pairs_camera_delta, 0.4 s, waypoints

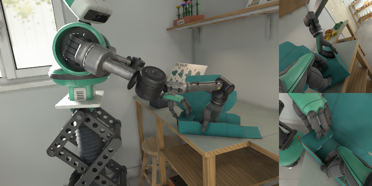R 290 164 914, -25 97 -7, 8 10 99, 0, tips 19 39 124, 20 53 126, 5 52 123, -12 45 119, -27 48 109. L 209 115 994, 36 93 12, -85 27 44, 32, tips 15 -24 124, 21 -70 125, 3 -71 124, -12 -67 122, -27 -69 109. Base. Camera 422, -9 -97 -23

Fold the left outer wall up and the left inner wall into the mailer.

R: position x=-2 y=+10 z=+4 rotation rx=-1.7 ry=-0.7 rz=+0.8 thumb thumb_x=+2 thumb_y=+39 thumb_z=-22 index index_x=-1 index_y=-23 index_z=-12 middle middle_x=+0 middle_y=-8 middle_z=-4 ring ring_x=+0 ring_y=+0 ring_z=+0 little little_x=+0 little_y=+0 little_z=+0 | L: position x=+1 y=+10 z=+2 rotation rx=+5.3 ry=+1.6 rz=+12.1 grip=-18 thumb thumb_x=+4 thumb_y=-6 thumb_z=-1 index index_x=+0 index_y=+1 index_z=+0 middle middle_x=+0 middle_y=+2 middle_z=+0 ring ring_x=+0 ring_y=+0 ring_z=+0 little little_x=+0 little_y=+0 little_z=+0 | base forward=+0 left=+0 turn_left=+0.0
